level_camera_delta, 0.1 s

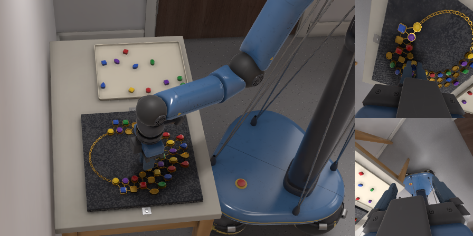R 83 1246 1545, 0 100 0, 44 0 90, 94. L 36 1332 889, 0 100 0, -40 0 92, 15. Base. Camera 1387, 7 79 62, 100 -9 0

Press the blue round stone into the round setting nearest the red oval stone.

R500500500 L501510501500500500485 B500500500
